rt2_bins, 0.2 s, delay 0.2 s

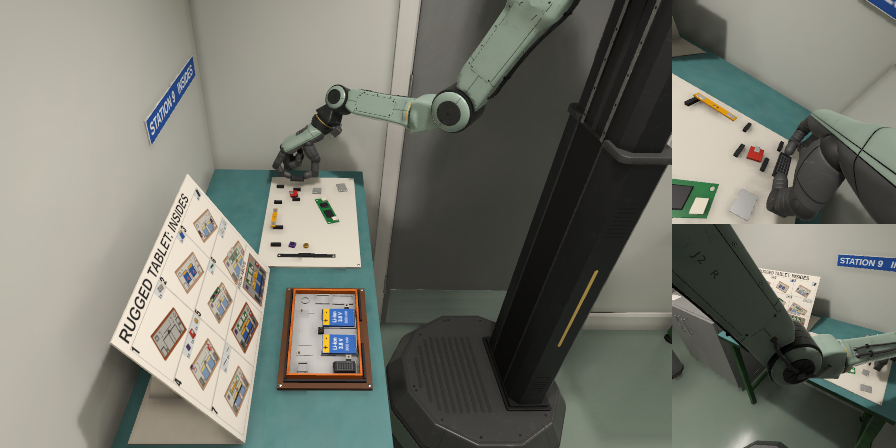R 590 -268 26, 1 13 -99, 100 -4 0, 19, tips 22 29 129, 23 82 131, 8 53 76, -14 51 68. Camera 526 906 761, -4 -79 -61, -100 3 3

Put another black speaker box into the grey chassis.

0 119 163 134 129 131 128 245 128 128 128 128 128 128 128 128 128 128 128 128
